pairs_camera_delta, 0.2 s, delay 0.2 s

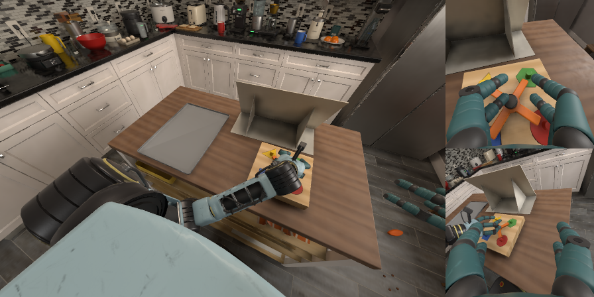R 431 104 326, -12 -38 92, 96 20 21, 112, tips 19 -66 131, 19 66 131, -19 66 131, -19 -66 131. L 263 49 560, 51 -11 85, 77 49 -40, 35, tips 19 26 131, 19 -26 131, -19 -26 131, -19 25 131. Base. Head 35 51. Camera 1432, 0 -63 -78

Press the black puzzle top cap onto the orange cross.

R: position x=+0 y=+0 z=+0 rotation rx=+0.0 ry=+0.1 rz=-0.1 | L: position x=-13 y=-4 z=+14 rotation rx=+0.0 ry=+0.0 rz=-0.1 grip=+1 thumb thumb_x=+0 thumb_y=+0 thumb_z=+0 index index_x=+0 index_y=+1 index_z=+1 middle middle_x=+0 middle_y=+1 middle_z=+0 ring ring_x=+0 ring_y=+0 ring_z=+0
